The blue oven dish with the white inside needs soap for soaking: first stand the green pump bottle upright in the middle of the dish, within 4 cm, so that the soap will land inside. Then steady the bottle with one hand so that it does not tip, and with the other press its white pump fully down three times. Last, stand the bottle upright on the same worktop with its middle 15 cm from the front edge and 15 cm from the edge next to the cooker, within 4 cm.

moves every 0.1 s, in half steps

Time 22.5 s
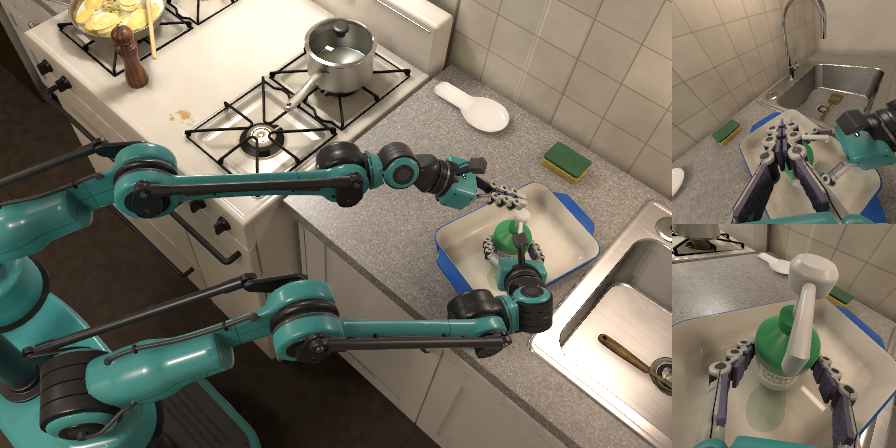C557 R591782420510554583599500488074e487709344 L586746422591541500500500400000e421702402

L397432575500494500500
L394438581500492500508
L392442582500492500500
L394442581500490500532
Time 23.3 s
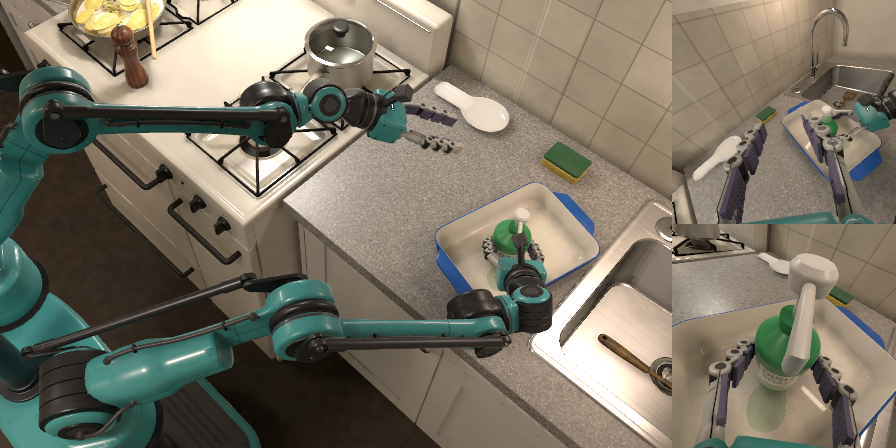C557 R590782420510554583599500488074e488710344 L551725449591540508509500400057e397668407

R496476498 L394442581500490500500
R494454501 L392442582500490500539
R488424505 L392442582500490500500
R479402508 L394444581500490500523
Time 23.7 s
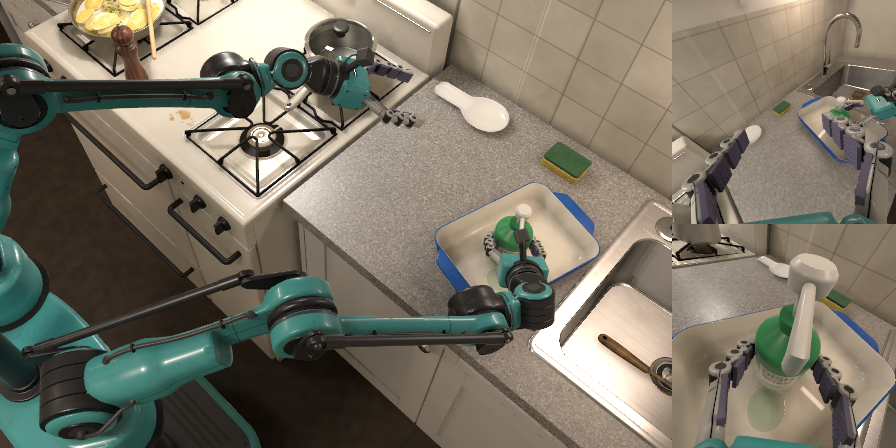C557 R590777420510555583599500488074e487706344 L534716462590541513514500401108e384659408

R471404513 L407450572500492500500
R467422515 L425460556
R475454513 L453474535
R486476505
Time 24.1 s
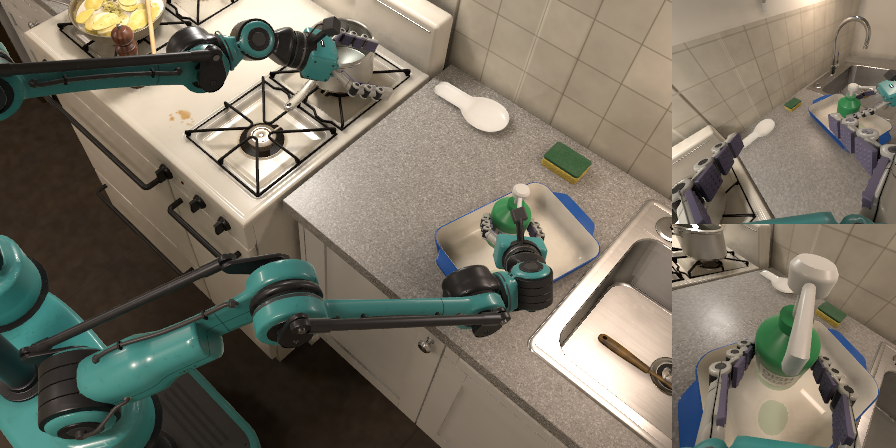C557 R586764422510555583599500488074e482695344 L521710472590541516518500402116e376655408

hold
L496496500
hold
hold
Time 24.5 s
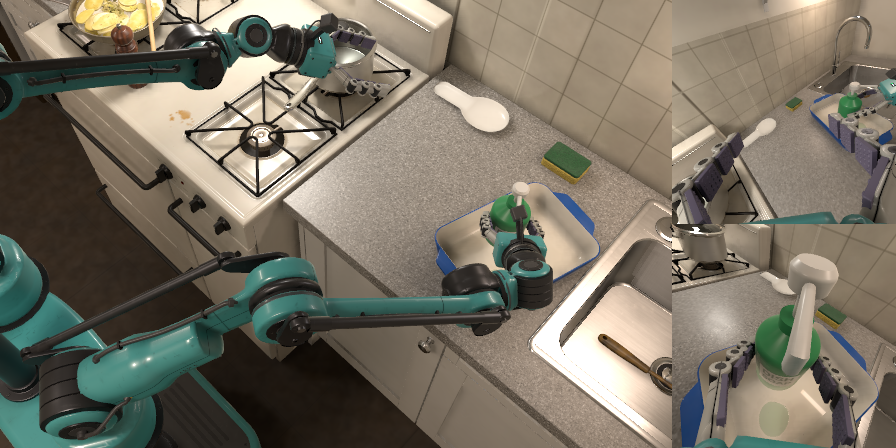C557 R586764423510554583599500488074e482695344 L521709473590541516518500402116e375655408

hold
R496494500
R494494501 L496496498
hold
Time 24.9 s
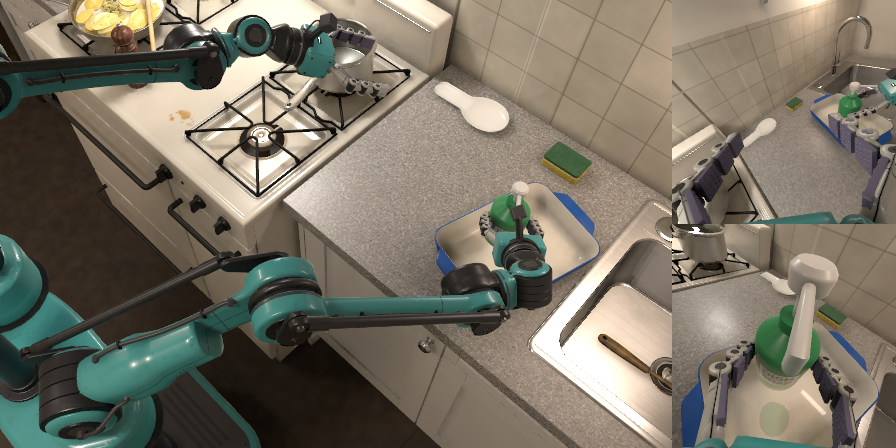C557 R586764423510555583599500488074e482695344 L520709473590541516518500402116e375655408

hold
hold
hold
R479494510
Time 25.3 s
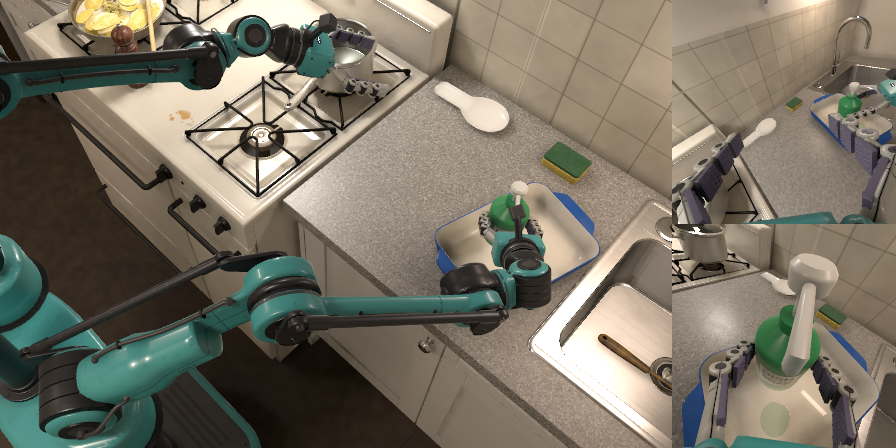C557 R585764423510555583599500488074e482694344 L520709473590541516518500402116e375654408

R460494520
R428492540500506500500
R403492554500510500500
R384492566500514498500
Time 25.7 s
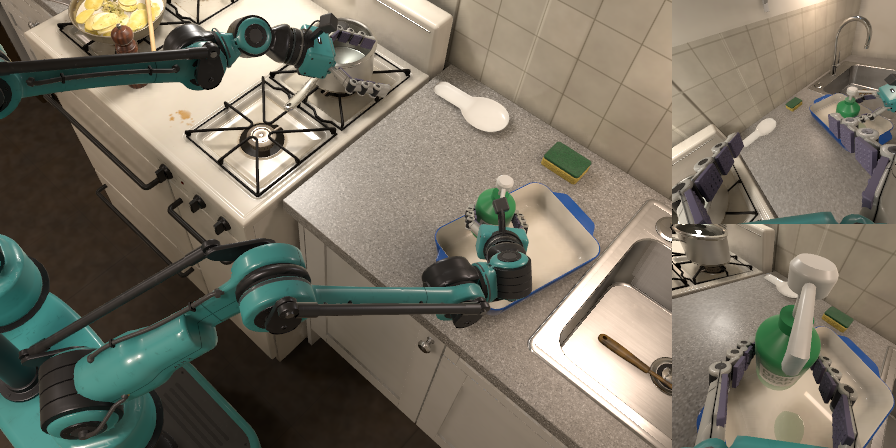C557 R579764426511554583599500486074e477686346 L520709473590541516518500402116e375654408

R377494569500514500500
R373494570500514500500
R373496570500514500500
R373494570500514500500
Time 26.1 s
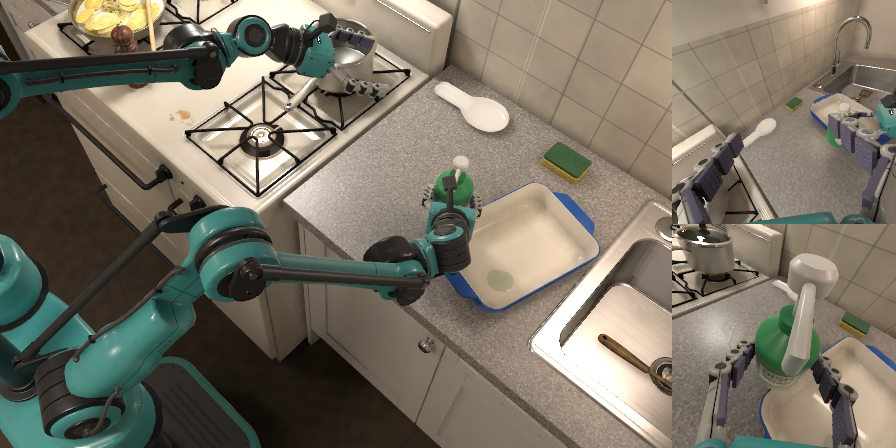C557 R557764439520554582597500477074e465674351 L520709473590541516518500402116e375655408

R373494572500516500500
R375498571500516500500
R377506569500514500500
R386532564502512500500
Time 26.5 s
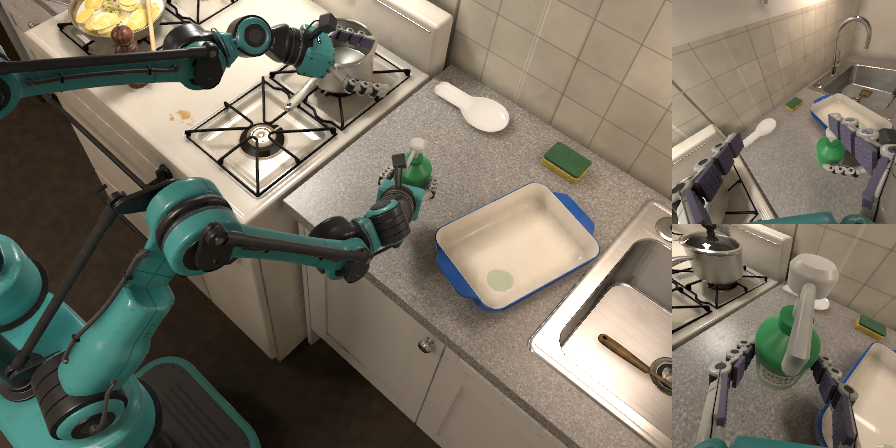C557 R537765451527555579595500468074e454667357 L520709473590541516518500402116e375655408

R399558555502510500500
R428578538
R456586523
R479574508
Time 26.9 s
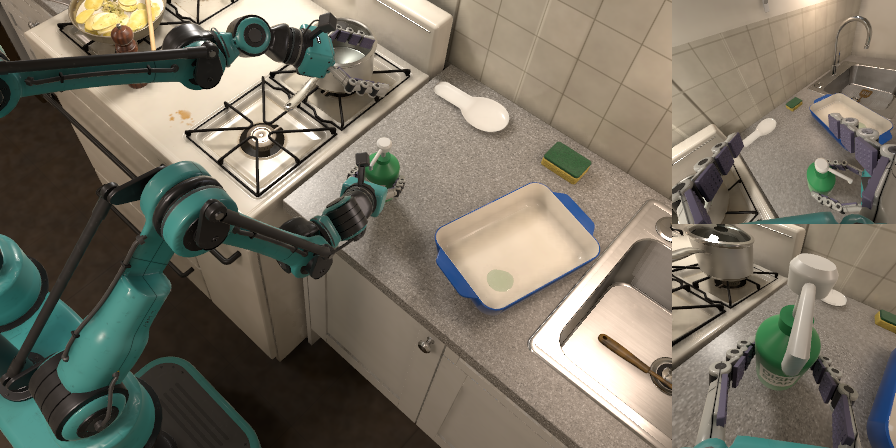C557 R524776458531553578593500463074e453671365 L520709473590541516518500402116e375655408

R492554501
R496530498
R496510498
hold
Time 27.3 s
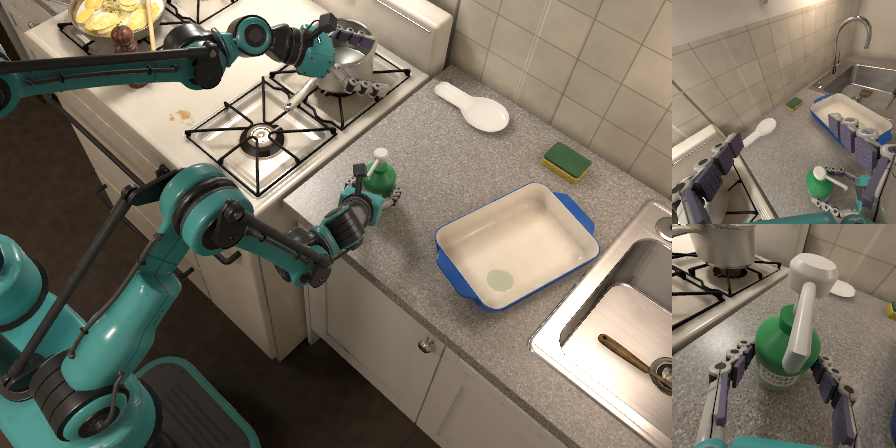C557 R523784459531554579593500463074e456675368 L520709473590541516518500402116e375654408

hold
hold
R498500500498500500520
hold
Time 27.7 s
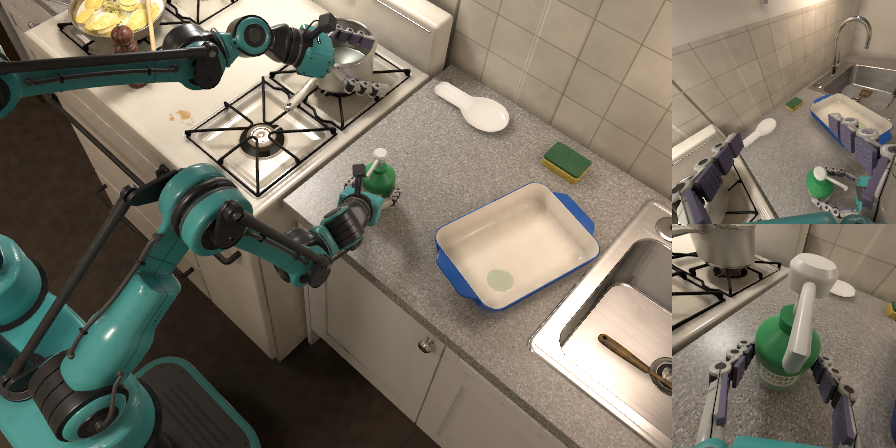C557 R523784458531554578593500463074e456676368 L520709473590541516518500402116e376655408

hold
hold
hold
hold
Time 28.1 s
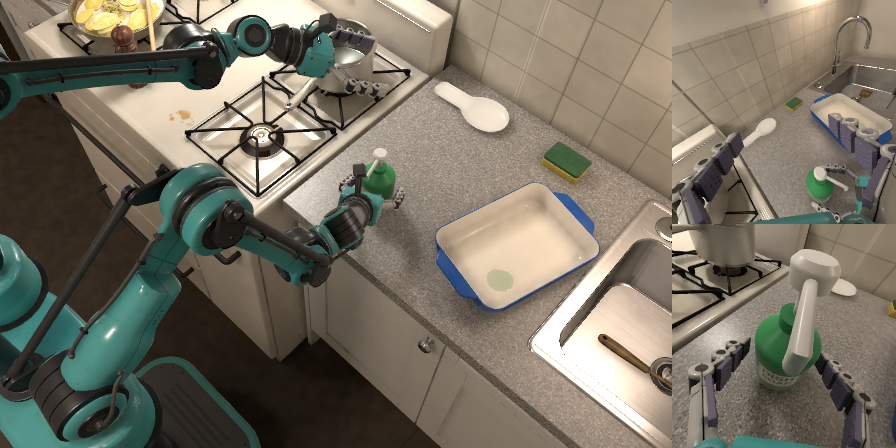C557 R523784459531554578593500463094e456676368 L520709473590541516518500402116e375655408

R498494496500500500506
R493486487
R487476471500500500514
R476458446
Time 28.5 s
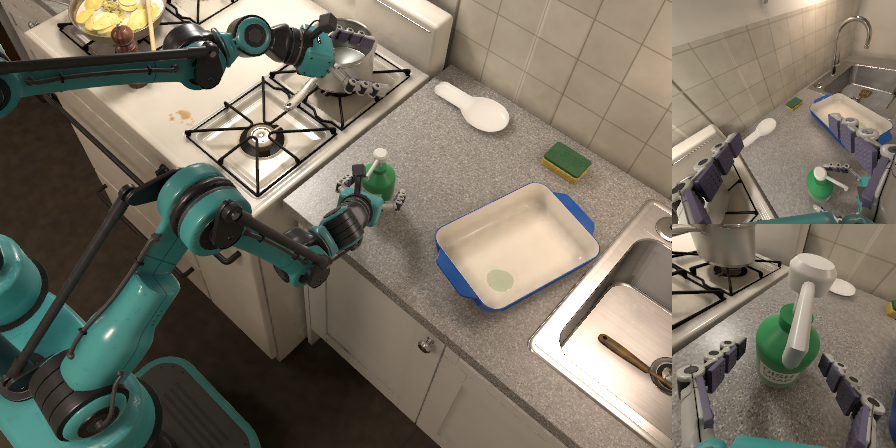C557 R522783457531555578593500463110e455674367 L520709473590541516518500402116e375655408

R468442425500500500506
R462428409
R460420406
R460418406
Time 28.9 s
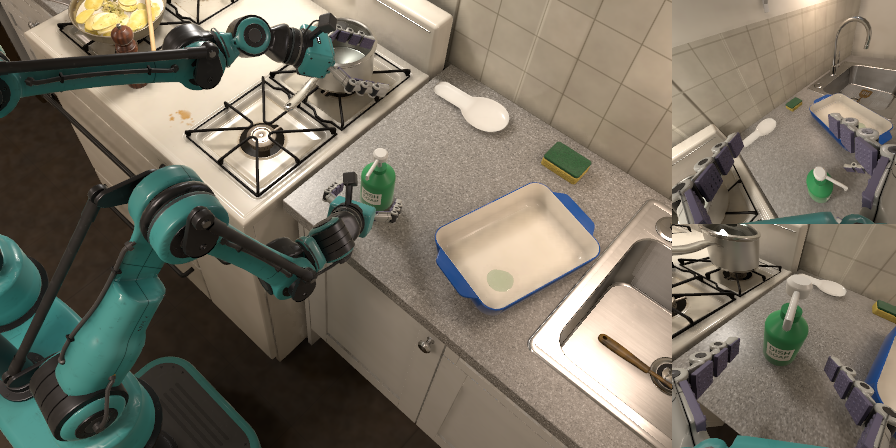C557 R518775446531555578593500463116e449664358 L520709473590541516518500402116e375655408

R463420413
R468432427
R474446446
R485466467
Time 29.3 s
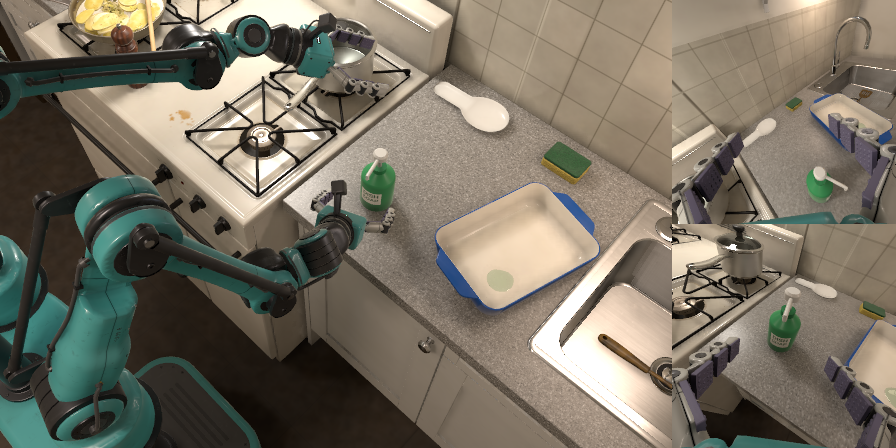C557 R512762431531555578593500463116e439654346 L520709473590541516518500402116e376655408

hold
hold
hold
hold
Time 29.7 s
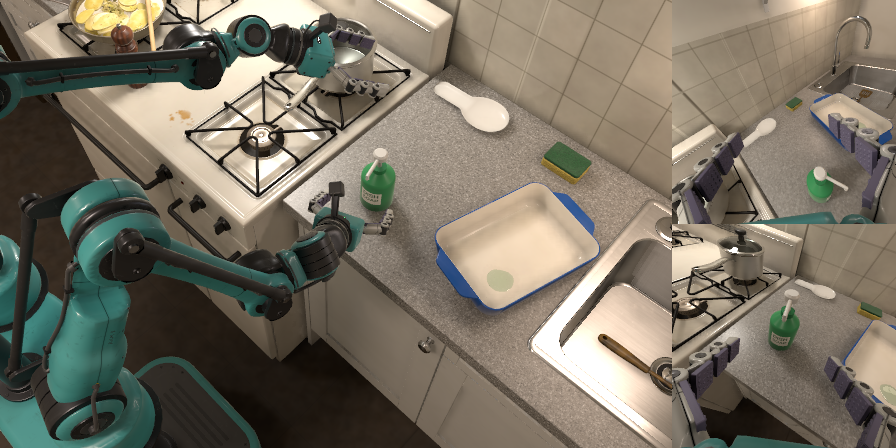C557 R511760429531555578593500463116e437653345 L520709473590541516518500402116e376655408

hold
hold
hold
R498498500
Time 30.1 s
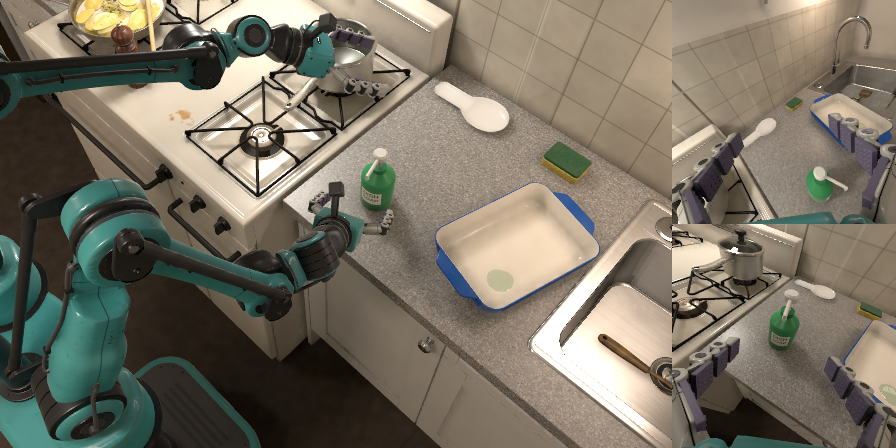C557 R511760429531555578593500463116e437653345 L520709473590541516518500402116e376655408

hold
hold
hold
hold
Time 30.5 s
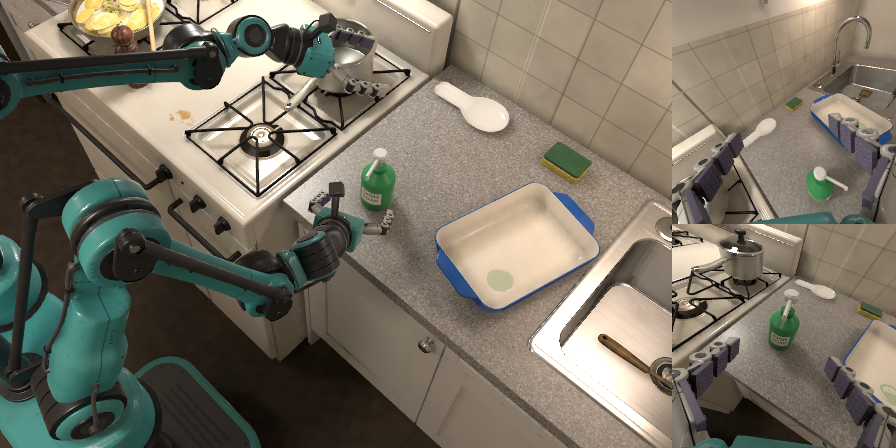C557 R511760429531555578593500463116e437653345 L520709473590541516518500402116e376655408

hold
hold
hold
hold
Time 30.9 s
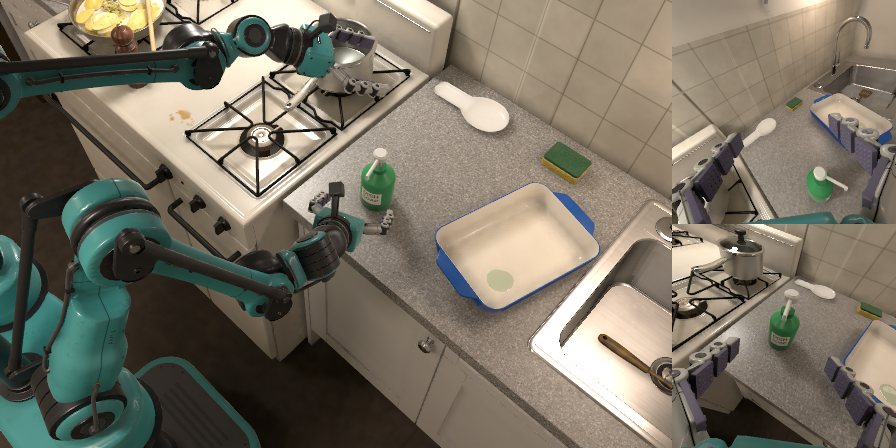C557 R511760429531555578593500463116e437653345 L520709473590541516518500402116e376655408

hold
hold
hold
hold
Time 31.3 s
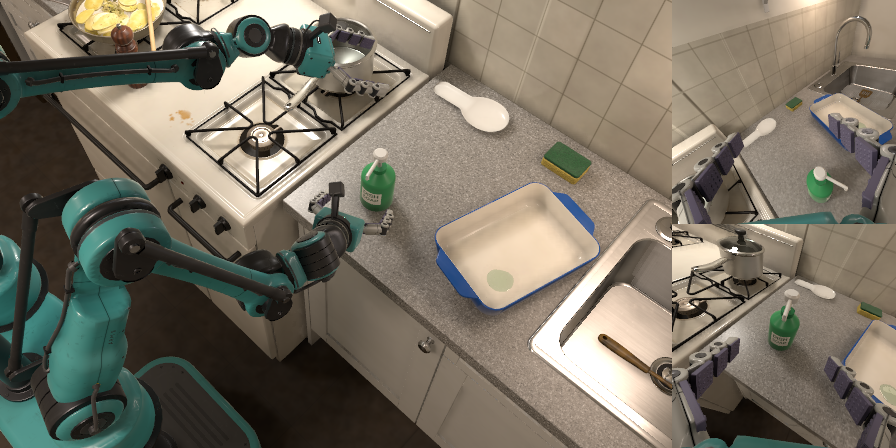C557 R511760429531555578593500463116e437653345 L520709473590541516518500402116e376655408

hold
hold
hold
hold
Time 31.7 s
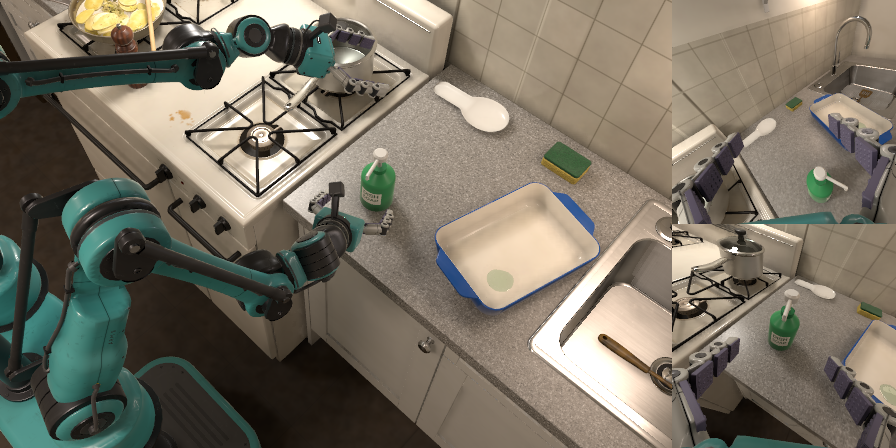C557 R511760429531555578593500463116e437653345 L520709473590541516518500402116e376655408

done
